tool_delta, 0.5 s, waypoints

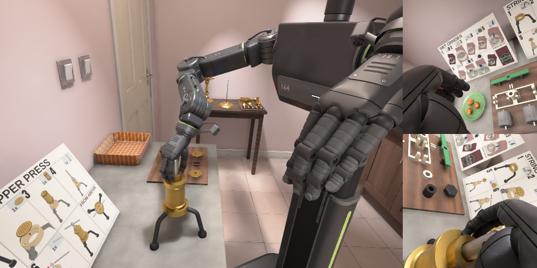R -58 381 581, 1 100 1, -65 2 -76, 33, tips 11 17 104, 20 62 105, 6 64 105, -8 33 48, -18 33 44. L 139 126 213, 0 100 0, 91 0 42, 81, tips 13 10 103, 18 -89 104, 3 -90 105, -11 -90 102, -24 -88 86. Base. Camera 599, 2 40 92, 100 -4 0

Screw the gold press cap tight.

R499502500499500486512t501493500i500506500m500505500r500500503l500500502 L499499500500500500500 B500500500
